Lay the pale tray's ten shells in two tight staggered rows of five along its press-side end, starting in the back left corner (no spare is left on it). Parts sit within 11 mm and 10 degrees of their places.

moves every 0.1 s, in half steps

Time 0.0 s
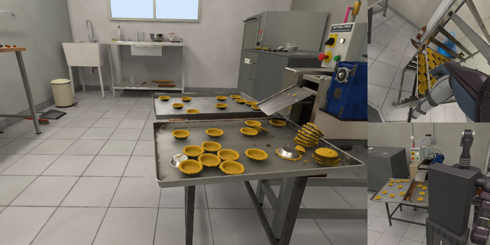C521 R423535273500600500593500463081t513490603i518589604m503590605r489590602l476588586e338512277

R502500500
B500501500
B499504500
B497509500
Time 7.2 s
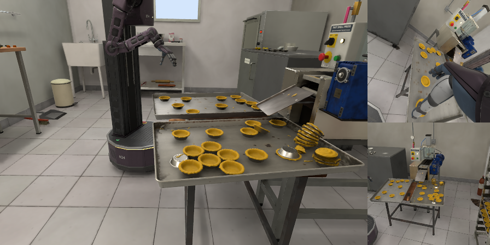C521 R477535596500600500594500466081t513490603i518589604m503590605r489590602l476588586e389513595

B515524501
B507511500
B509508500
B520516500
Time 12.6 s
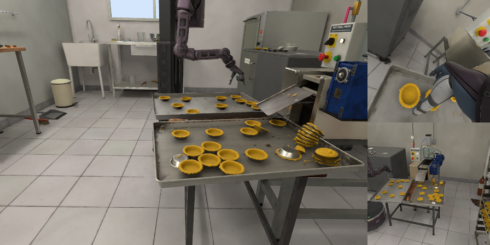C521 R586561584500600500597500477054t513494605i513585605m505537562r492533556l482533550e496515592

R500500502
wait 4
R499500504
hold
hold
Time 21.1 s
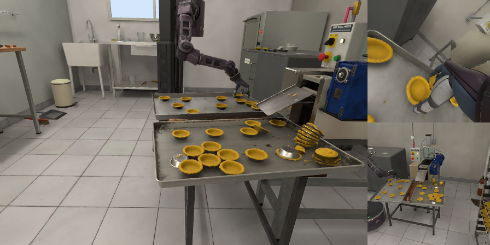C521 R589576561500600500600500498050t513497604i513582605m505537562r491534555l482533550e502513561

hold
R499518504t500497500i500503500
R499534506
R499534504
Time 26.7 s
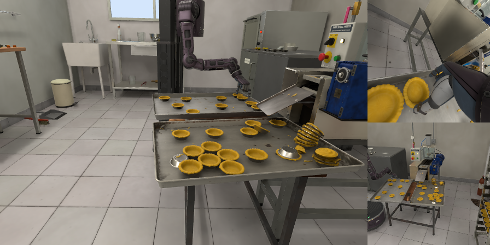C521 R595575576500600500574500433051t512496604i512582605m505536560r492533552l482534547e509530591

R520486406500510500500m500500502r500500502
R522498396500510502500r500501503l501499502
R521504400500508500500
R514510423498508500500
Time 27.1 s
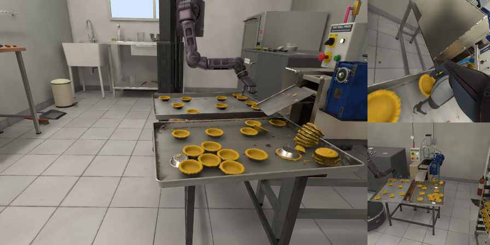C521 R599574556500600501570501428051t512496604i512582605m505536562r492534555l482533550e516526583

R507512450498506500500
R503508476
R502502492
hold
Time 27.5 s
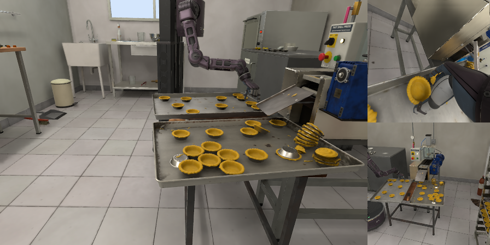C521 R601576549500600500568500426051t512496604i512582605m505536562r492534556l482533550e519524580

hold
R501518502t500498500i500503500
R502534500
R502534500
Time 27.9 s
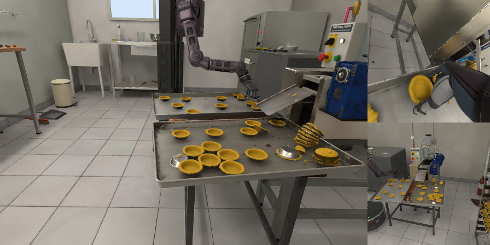C521 R601580549500600500568500426053t512495604i512585605m505536562r492534556l482533550e520524581

R500522502
R500510502
hold
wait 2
R500500502t500512500i500488500
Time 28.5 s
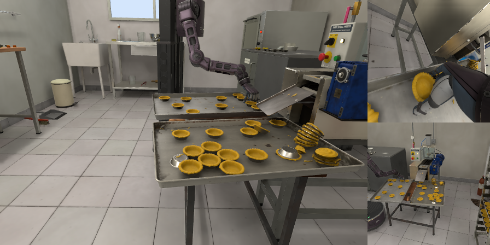C521 R601583549500600500568500426054t512494604i512585605m505536562r492534556l482533550e520524582

hold
Ri500489500
Rt500501501i500501501r500500499
Rt501504501i501497502m500500498r500500497l500500498
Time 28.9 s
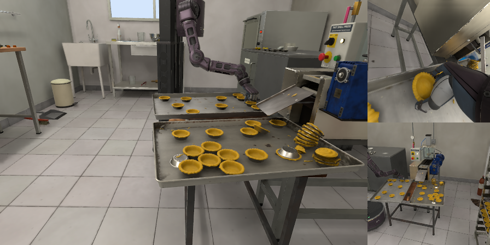C521 R601583549500600500568500426043t512501604i512577605m505536562r492534556l482533550e520524582

Rm500500497
R500494500t500508500i501491500
R500486500m500500497r500500498l500500498
R500472502m500500497r500500498
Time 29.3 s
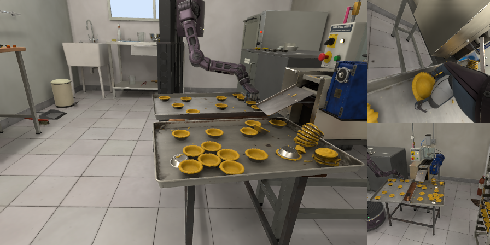C521 R601582549500600500568500426042t513502605i513576606m505536559r492534553l482533548e520524582

R499462504t500508500i500494500r500500498l500500498
R497462514500498500500m500500497r500500498l500500498e484498488
R494468527500494500500
R490482545500490500500
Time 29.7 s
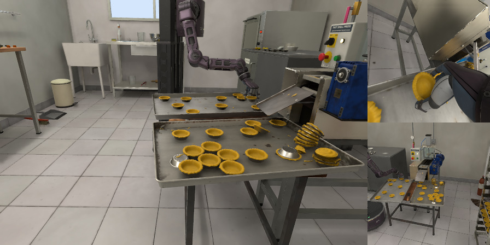C521 R600575551500600500569500428041t513503604i513577605m505537555r492534550l482533545e517524580

R487496557500488500500m500501499r500501498l500501499
R488510553500488500500
R491514537500490500500
R498510518
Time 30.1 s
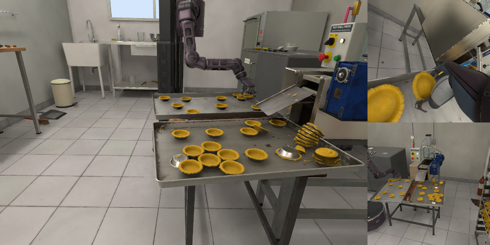C521 R598576561500600500575500433042t513503604i513577605m505537554r492535549l482534544e513526583

hold
R500500502
hold
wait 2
R500516500
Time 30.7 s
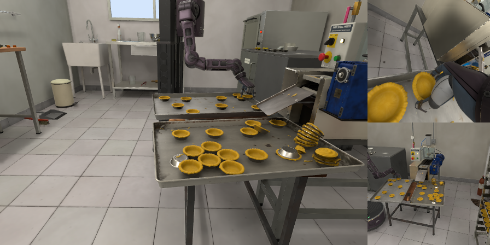C521 R598576561500600500575500434042t513503604i513577605m505537554r492535549l482534544e513527583

R500532500
R500532502
R500522502
R500514502
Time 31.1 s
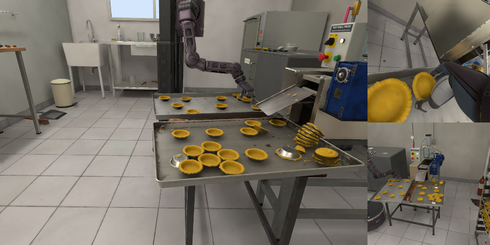C521 R598582561500600500575500434042t513503604i513577605m505537554r492535549l482534544e513527585

R501508502
R501504502
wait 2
Rt501505501i500495501r500501500
R500502500t500502500i500498500
Rt500499500i500501500r500499500
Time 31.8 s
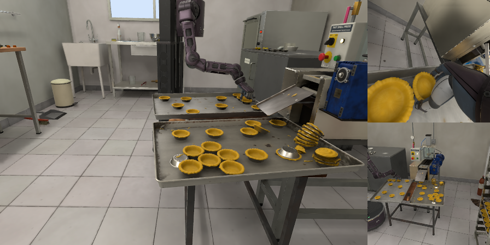C521 R598583561500600500575500434042t513503605i513577605m505537554r492535549l482534544e514527585

Rt500497500i500503500r500499500
R500496502t500495500i500505500
R500486502t500494500i500505500m500499504r500500503l500500501
R500474502t500496500i500502500m500499506l500500503
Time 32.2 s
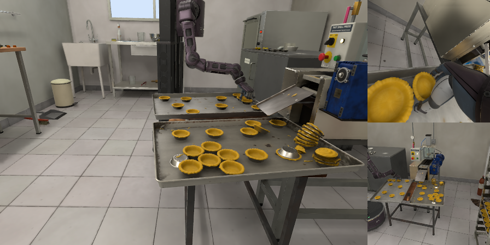C521 R598582561500600500575500434049t512498604i513582605m505537555r492534549l482534545e513527585

R500464498m500499506l500499503
R503462486500504500500m500500504r500500502l500500503
R507468471500508500500
R510478449500514500500m500500502r499500502l500500501
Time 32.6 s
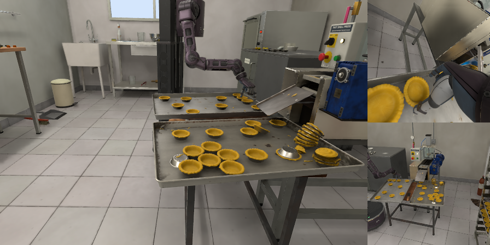C521 R598576559500600500573500432051t512496604i513582605m505536561r492534552l482534548e514526583

R512486429500518500500r499500503l501499502
R516492415500520500500r500500502l500500501
R517494409500518500500l500500501
R516498413500518500500r500500501l500499501
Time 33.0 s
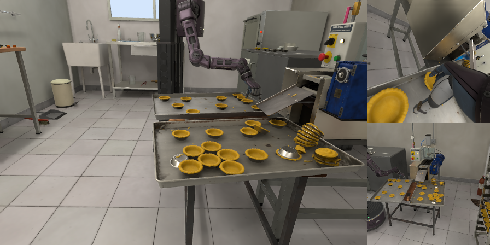C521 R601574542500600500564500423051t512496604i513582605m505536562r492534555l482534549e521522578

R514504423498518500500l500499500
R511510443498516500500l501499500
R507512463498512500500
R502508484
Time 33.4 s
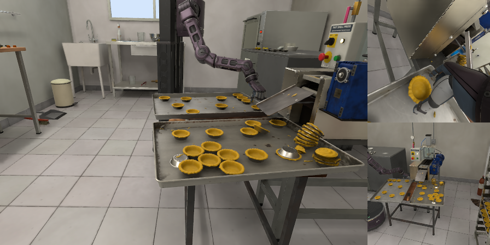C521 R604576529500600500555500416051t512496604i513582605m505536562r492534555l482533550e529518575

R499502496500502500500
hold
hold
hold
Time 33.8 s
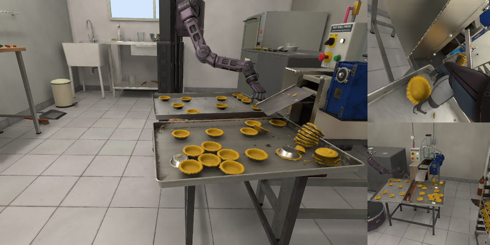C521 R604576529500600500554500416051t512496604i513582605m505536562r492534555l482532550e530518575

R501516502t500498500i500503500
R502532500
R502534500
R501522502
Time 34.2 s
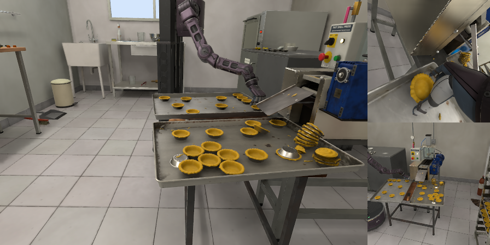C521 R604582528500600501554501416054t512494604i513585605m505536562r492534555l482532550e533517576

R500510502
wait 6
R500498500
hold
hold
hold
Rt500512500i500488500
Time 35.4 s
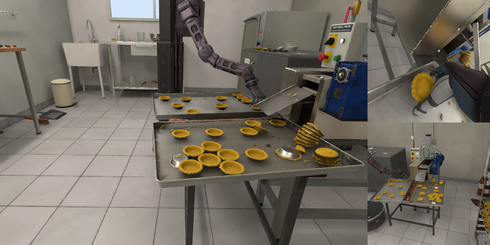C521 R604583528500600500554500416054t512494604i513585605m505536562r492534555l482532550e533517576

R500500502
Rt500511500i500489500
Rt500501501i500500501m500500499r500500499
Rt500504501i500497501m500500497r500500497l500500498
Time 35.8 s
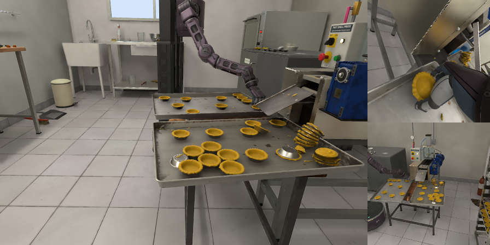C521 R604583528500600500554500416042t512502605i512577605m505536562r492534555l482532550e533517576

Ri500496501
R498494501t501507500i501492500m500500497
R498486501m500500497r500500498l501500498
R500472502t500506500r500500498
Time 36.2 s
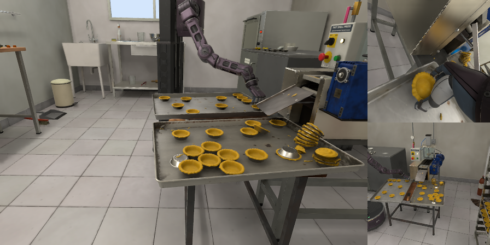C521 R604582528500600500554500416042t513502605i513576606m505536559r492534553l482533548e533517576

R499462504i500495500m500500497r500500498l501501498
R496460516500492500500t500507500r500500498l500500498
R493468531500484500500e461510491
R489484557500474500500m500501498r500501498l500501499
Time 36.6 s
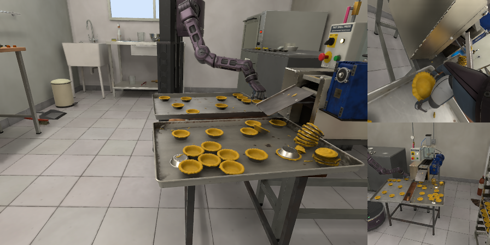C521 R603575531500600500559500419041t513502605i513576605m505536556r492534550l482533545e527519575

R486496571500468500500
R487508563500470500500
R492512543500476500500
R497510522500486500500t500505501i500494501r500501499l500501499
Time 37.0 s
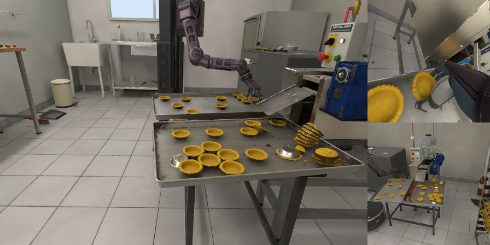C521 R601575543500600500573500432041t513503605i513576605m505537554r492535549l482534545e519522576

hold
hold
hold
hold
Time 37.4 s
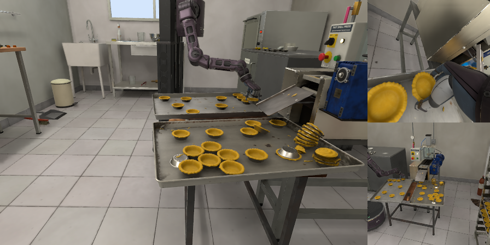C521 R601576544500600500575500434042t512502605i513576606m505537554r492536548l482535544e518522576

R500514502
R500528502
R501530502
R500522502
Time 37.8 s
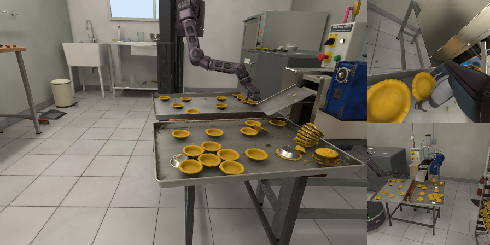C521 R601581544500600500575500434042t512502605i513576606m505537554r492536548l482535544e519522577

R500514502
R500508502
hold
R500500502
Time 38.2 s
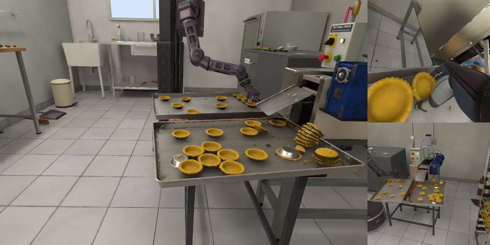C521 R601583544500600500575500434042t512502605i513576606m505537554r492536548l482535544e520522577

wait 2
R500500502t501503500i500497500
Rt500499500i500499500
Rt500498500i500502500
Rt500497500i500503500
R500494500
R500486500t500499500i500502500m500500501r500500501l500500501
R500474502t500499500i500503500m500499504r500498502
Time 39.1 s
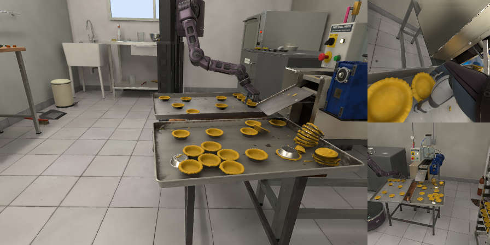C521 R601582544500600500575500434047t512498605i513579606m505537554r492536548l482535544e520522577

R497464503t500499500m500500505r500498503l501498503
R487462511500496500500t500498500m500500505r500498503l500499503
R472468522500494500500m500500504r500499503l500499502
R450478540500490500500m500500503l500500501
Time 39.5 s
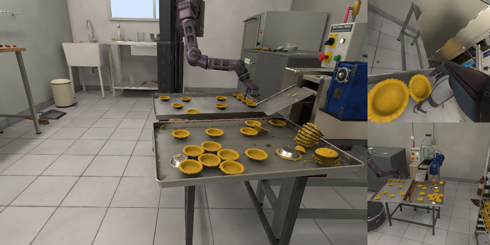C521 R598575546500600500576500436050t512496605i513582606m505537560r492533552l482534547e514522576

R432486554500488500500r500500502l500500501
R417492565500486500500m500500501
R412498570500486500500l500500501e400498508
R410500571500488500500r500500501l500500501e401492510
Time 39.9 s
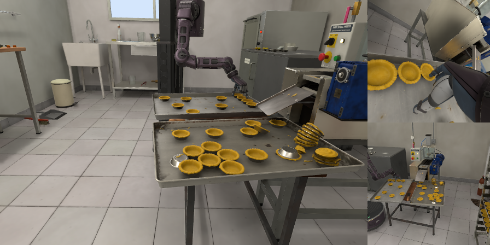C521 R583573558500600500582500443051t512496605i513582606m505537562r492533554l482534548e496524577

R410502569500488502500r500501502l500499502
R417504565500486502500
R427508559500486500500
R446514545502488500500
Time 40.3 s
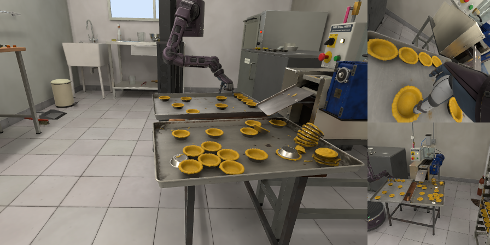C521 R565574571500600499587499450051t512496605i513582606m505537562r492534556l482533550e478521581

R467516529502492500500
R485510513
R495504505
hold
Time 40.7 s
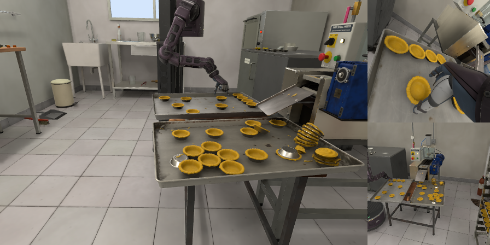C521 R560576575500600500589500454051t512496605i513582606m505537562r492534556l482533550e473520582

hold
hold
hold
R504502501
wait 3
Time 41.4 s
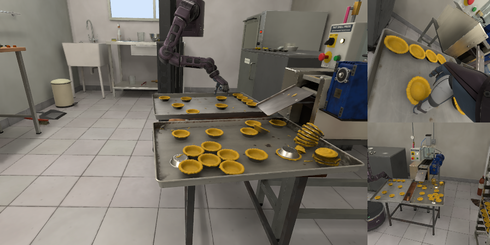C521 R561576575500600500589500454051t512496605i513582606m505537562r492534556l482533550e474520582

R500516502t500498500i500503500
R500532502
R500534502
R500524500
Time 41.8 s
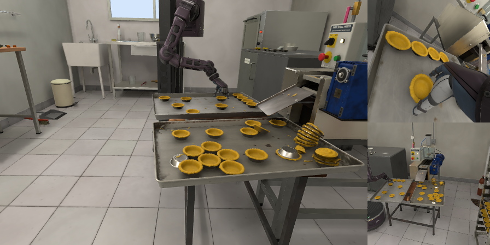C521 R561581575500600500589500454054t512494605i513585605m505537562r492534556l482533550e474521584

R500514500
hold
hold
hold
Rt500511500i500488500
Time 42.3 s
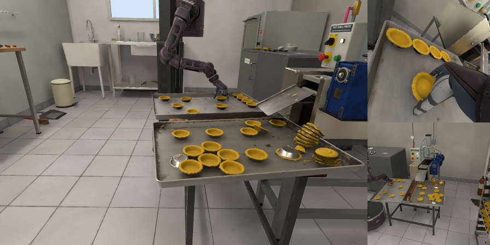C521 R561583575500600500589500454054t512494605i513585605m505537562r492534556l482533550e475521584

hold
Rt500510500i500490500
R502502500t500498500i500502500
Rt500502501i500497501m500500498r500500498l501501498
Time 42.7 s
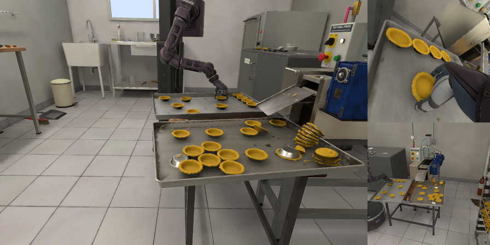C521 R561583575500600500589500453044t512500605i512578605m505537562r492534556l482533550e475521584

R501498502m500500497
R500492502t500507500i500492500r500500497
R500486500i500494500m500500497l500500498
R500474500m500500497r500500498l500500498
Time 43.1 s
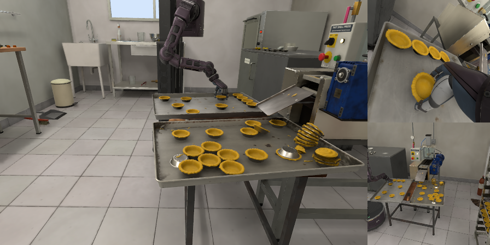C521 R561581575500600500589500453042t512501605i512575605m505537558r492534553l482533547e474521584

R504464501t501507500r500500498
R510462492m500500497r500500498l500500498
R521468478500504500500i501494501r500500498
R539478458500508500500
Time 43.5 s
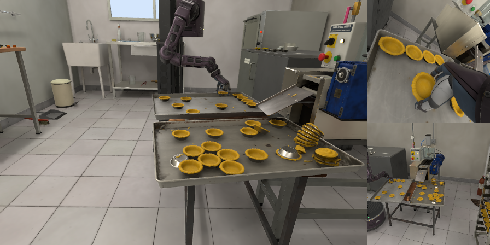C521 R563574572500600500588500452041t513502605i513576606m505537555r492534550l482534545e475520581

R552486442500510500500t500505501m500501499r499501498l500501499
R562492434500508500500
R566496429500508500500
R569498426500510500500
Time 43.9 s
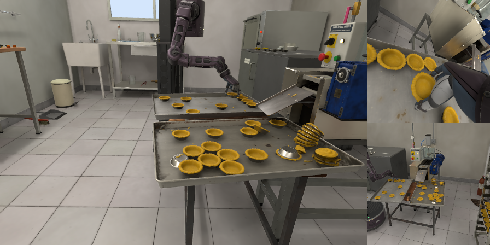C521 R576573558500600501585500447043t513501605i513575606m505538554r491535549l482534544e487521575

R569500426500510500500
R568500428498510500500
R566498427498510500500
R566498427498510500500
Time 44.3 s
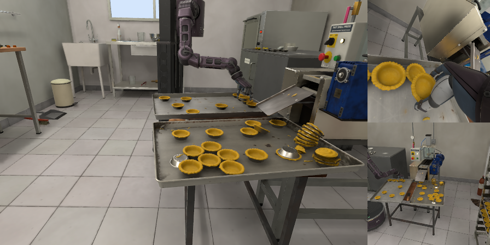C521 R590573542500600500580500441043t513501605i513575606m505538554r491535549l482535544e504520571

R566500429500510500500
R562504434500510500500
R555508441498508500500
R539512458498508500500
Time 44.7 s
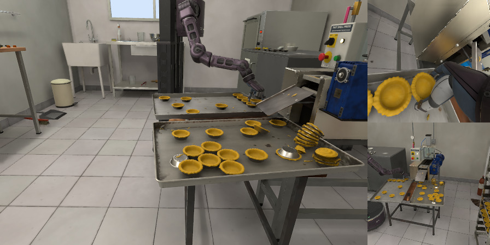C521 R602575529500600501577501436043t513501605i513575606m505538554r491535549l482535544e521516569

R525512473498506500500
R511508488
R503502497
hold
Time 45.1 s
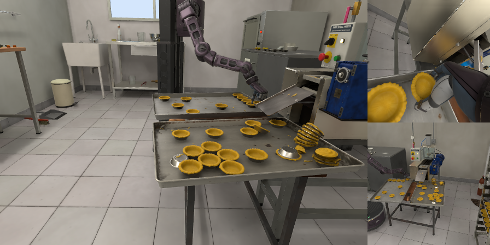C521 R605576526500600500575500434043t513501605i513575606m505538554r491535549l482535544e528514569

hold
hold
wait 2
R497498503
hold
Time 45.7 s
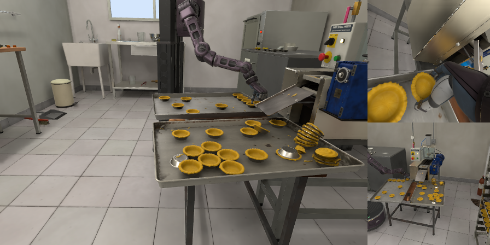C521 R604576527500600500575500434043t513501605i513575606m505538554r491535549l482535544e528514569

hold
hold
R502512499
R502528499
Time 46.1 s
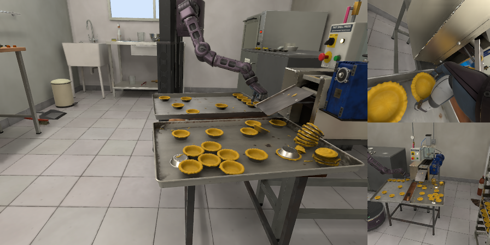C521 R604578526500600500575500434043t513501605i513575606m505538554r491535549l482535544e528514569

R502530500
R500522502
R500512500
R500508502
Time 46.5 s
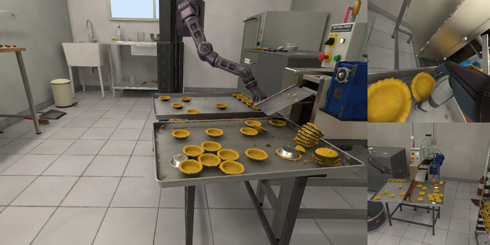C521 R605582526500600500575500434043t513501605i513575606m505538554r491535549l482535544e531514570

R500504502
R500500502
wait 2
R500500502t501504500i500497500
Rt500501500i500499500
R500500502t500498500i500502500
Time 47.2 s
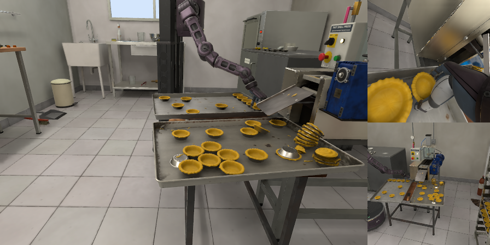C521 R605583526500600500575500434044t513500605i513576606m505538554r491535549l482535544e532514571

Rt500497500i500503500
R500494502
R500486502i500502500
R500472502t500499500i500503500m500499504r500500502l500500501
R496464501t500499500i500503500m500499506
